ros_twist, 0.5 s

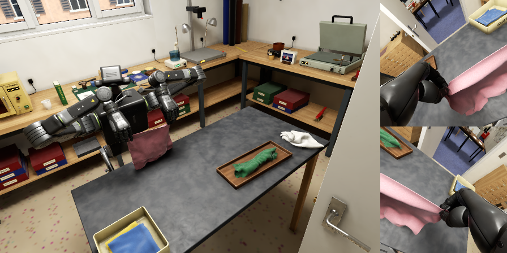R 409 -94 226, -3 5 -100, 100 0 -4, 0, tips 15 51 121, 24 55 127, 3 46 125, -13 47 122, -27 49 109. L 409 122 226, -3 -5 -100, -100 0 3, 0, tips 14 -43 123, 17 -55 125, 3 -53 125, -12 -50 121, -28 -51 109. Base. Camera 1300 -329 823, -70 46 -54, 59 81 -8

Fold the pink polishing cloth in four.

right_twist: {linear: {x: 0.058, y: 0.000, z: -0.062}, angular: {x: -0.01, y: 0.12, z: 0.00}}
right_gripper: {position: 0.000}
right_thumb: {thumb_x: 0.000, thumb_y: 0.000, thumb_z: 0.000}
right_index: {index_x: 0.000, index_y: 0.000, index_z: 0.000}
right_middle: {middle_x: 0.000, middle_y: 0.000, middle_z: 0.000}
right_ring: {ring_x: 0.000, ring_y: 0.000, ring_z: 0.000}
right_little: {little_x: 0.000, little_y: 0.000, little_z: 0.000}
left_twist: {linear: {x: 0.060, y: 0.000, z: -0.060}, angular: {x: 0.00, y: 0.13, z: 0.00}}
left_gripper: {position: 0.000}
left_thumb: {thumb_x: 0.000, thumb_y: 0.000, thumb_z: 0.000}
left_index: {index_x: 0.000, index_y: 0.000, index_z: 0.000}
left_middle: {middle_x: 0.000, middle_y: 0.000, middle_z: 0.000}
left_ring: {ring_x: 0.000, ring_y: 0.000, ring_z: 0.000}
left_little: {little_x: 0.000, little_y: 0.000, little_z: 0.000}
cmd_vel: {linear: {x: 0.000, y: 0.000}, angular: {z: 0.000}}
